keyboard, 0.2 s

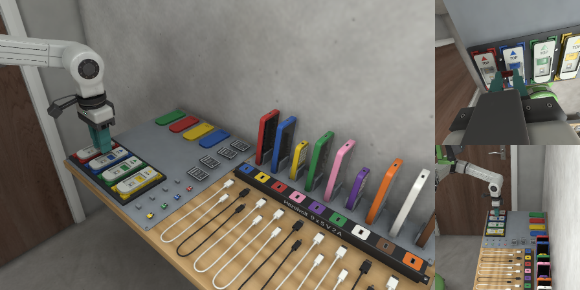R -298 492 689, 0 100 0, 74 0 -67, 24. Base. Camera 544, 1 58 82, 100 -2 0

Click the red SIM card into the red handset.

> a19 f6 w18 x2
